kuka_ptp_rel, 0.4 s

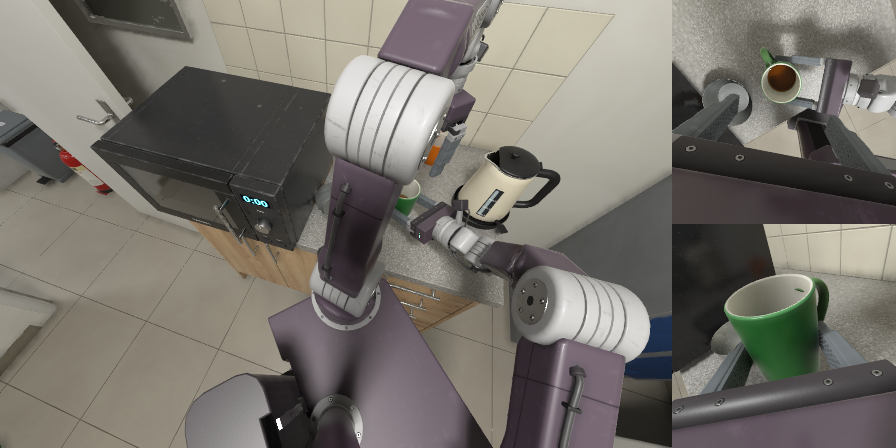R joints -45 57 90 113 55 32, 325 361 135, -12 94 -31, 99 13 0, 76. L joints 32 3 88 0 89 -32, 315 349 331, 0 0 -100, 0 -100 0, 110. Torso joints 724. Camera -27 63 711, 24 46 -85, 89 -46 0

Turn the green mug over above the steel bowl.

R: PTP_REL {A1 -9.45, A2 6.66, A3 -14.45, A4 3.15, A5 -8.04, A6 6.06}
R: GRIP(65.9)
L: PTP_REL {A1 -0.10, A2 -0.05, A3 0.04, A4 -0.02, A5 0.00, A6 0.09}
